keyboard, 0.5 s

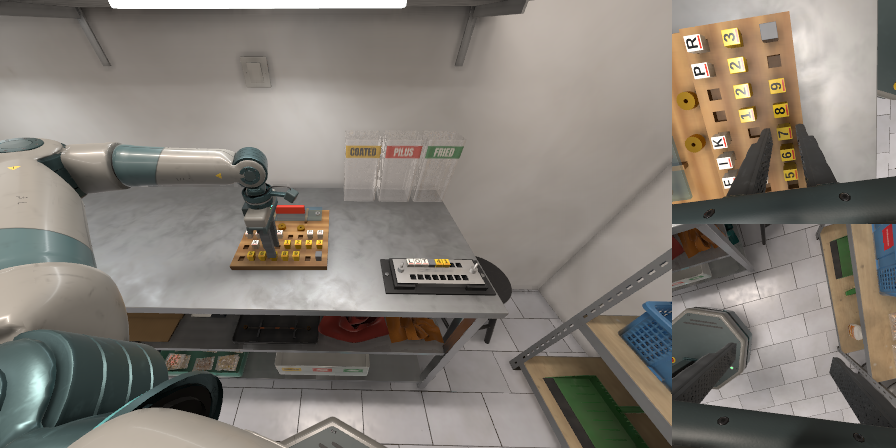R 571 313 -27, 0 100 0, 91 0 -41, 128. L -186 486 450, 0 100 0, 0 0 -100, 33. Base. Head 24 41. Camera 550, 0 66 76, 100 0 0

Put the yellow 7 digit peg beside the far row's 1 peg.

L> f17 s1
